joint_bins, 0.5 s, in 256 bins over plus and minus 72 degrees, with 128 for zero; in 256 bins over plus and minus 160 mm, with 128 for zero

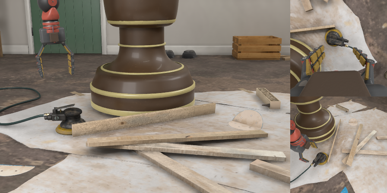R joints 36 78 16 81 9 7 -74, 442 -293 252, -3 4 -100, 49 -87 -4, 104. Torso joints 20. Camera 1802 228 505, -96 -12 -25, -12 99 -1

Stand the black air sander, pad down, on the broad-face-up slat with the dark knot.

124 144 129 113 120 128 103 201 128
